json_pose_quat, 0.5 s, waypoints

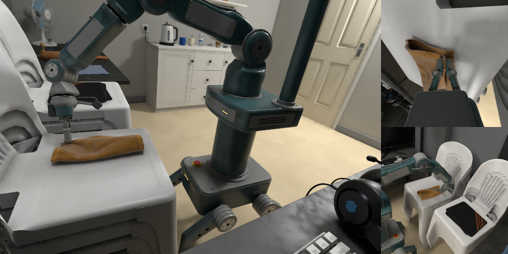R 635 13 702, -1 47 -88, 0 -88 -47, 4. Base. Camera 546 653 1054, -40 -81 -44, -91 39 11
{"arm": {"position": [0.635, 0.013, 0.702], "rotation": [0.242, -0.970, -0.001, 0.002], "gripper": 0.004}, "base": [0.000, 0.000, 0.000]}

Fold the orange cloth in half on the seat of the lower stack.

{"arm": {"position": [0.634, 0.009, 0.706], "gripper": 0.026}}
